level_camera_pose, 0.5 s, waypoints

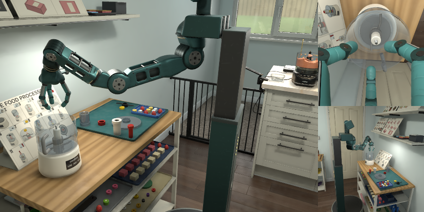R -424 405 1082, -2 100 1, 59 2 -80, 52, tips 0 -34 153, 30 17 152, -30 17 152. Base. Camera 699, 1 35 94, 100 -2 0
R394601521498600501559502420052t500500500i500500500m500500500 B500500500

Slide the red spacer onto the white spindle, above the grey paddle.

R393596554499600500556501417052
